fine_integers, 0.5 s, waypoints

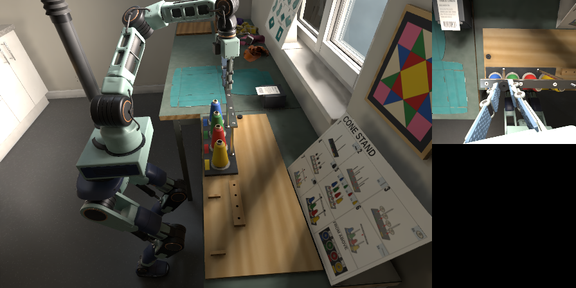R 434 186 250, 0 0 -100, 27 -96 0, 24. Base. Camera 352 -696 727, 2 74 -67, 100 -6 -3
43435,18558,25041,31089,4341,-6,2431,0,0,0

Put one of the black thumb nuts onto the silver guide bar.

43423,18578,25041,31165,3610,40,2149,-2,7,-1
